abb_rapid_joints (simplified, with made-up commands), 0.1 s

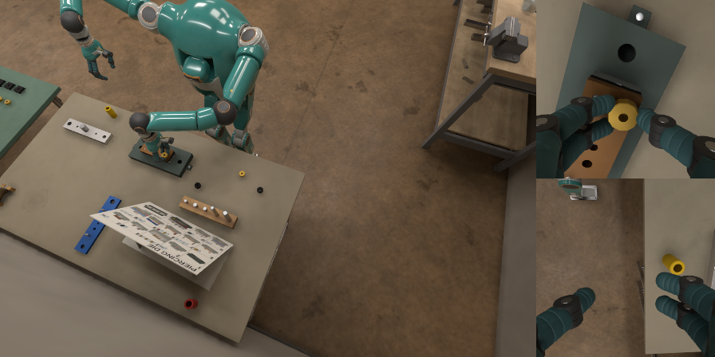R joints 69 116 -43 131 116 -87 39, 294 -372 1068, 1 0 -100, 100 0 1, 53, tips 0 -36 145, 12 34 146, -12 34 146. L joints 92 27 -63 72 -100 95 81, 528 4 940, 2 0 -100, 95 31 2, 18, tips 0 17 145, 12 -17 146, -12 -18 146. Torso joints 471. Base. Camera 879 661 1983, -36 -17 -92, -38 93 -2
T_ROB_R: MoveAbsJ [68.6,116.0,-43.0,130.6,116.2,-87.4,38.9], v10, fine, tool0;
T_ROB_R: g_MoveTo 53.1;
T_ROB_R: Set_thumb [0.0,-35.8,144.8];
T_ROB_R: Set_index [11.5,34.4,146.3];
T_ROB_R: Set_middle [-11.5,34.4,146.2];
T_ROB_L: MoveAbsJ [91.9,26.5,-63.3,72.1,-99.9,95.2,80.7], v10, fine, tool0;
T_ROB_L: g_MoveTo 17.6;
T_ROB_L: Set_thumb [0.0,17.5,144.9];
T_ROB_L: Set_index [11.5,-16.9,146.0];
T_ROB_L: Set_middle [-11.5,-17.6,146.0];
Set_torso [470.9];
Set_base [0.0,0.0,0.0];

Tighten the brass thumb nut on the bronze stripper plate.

T_ROB_R: g_MoveTo 53.2;
T_ROB_R: Set_thumb [0.0,-35.7,144.7];
T_ROB_R: Set_index [11.5,35.5,146.3];
T_ROB_R: Set_middle [-11.5,35.5,146.2];
T_ROB_L: MoveAbsJ [92.6,26.9,-64.6,71.9,-98.3,93.9,51.1], v60, fine, tool0;
T_ROB_L: g_MoveTo 2.7;
T_ROB_L: Set_thumb [0.0,4.5,139.4];
T_ROB_L: Set_index [11.5,-6.3,142.3];
T_ROB_L: Set_middle [-11.5,-6.1,142.4];
Set_base [0.2,0.0,0.0];
